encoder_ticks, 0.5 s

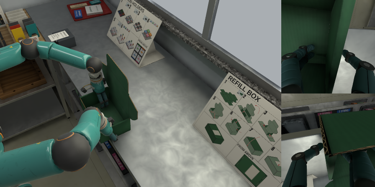R joints 130 59 -119 108 75 -40 -1, 573 -123 28, 38 16 -91, 3 98 18, 27, tips 0 -20 145, 12 24 146, -12 23 147. L joints 110 40 -82 67 92 -83 -39, 612 96 21, 0 4 -100, -1 100 4, 72, tips 0 45 145, 12 -43 147, -12 -45 146. Torso joints 387. Base. Camera 334 -738 948, 37 59 -72, 84 -54 0
3529,2719,694,3275,2906,1598,2032,27,0,-20,145,12,24,146,-12,23,147,3295,2502,1112,2808,3094,1105,1604,72,0,45,145,12,-43,147,-12,-45,146,387,0,0,2048

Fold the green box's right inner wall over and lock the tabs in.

3566,2691,704,3262,2963,1534,2010,32,0,-23,144,12,25,146,-12,27,147,3293,2490,1103,2796,3089,1102,1604,76,0,45,145,12,-45,147,-12,-49,147,386,0,0,2048
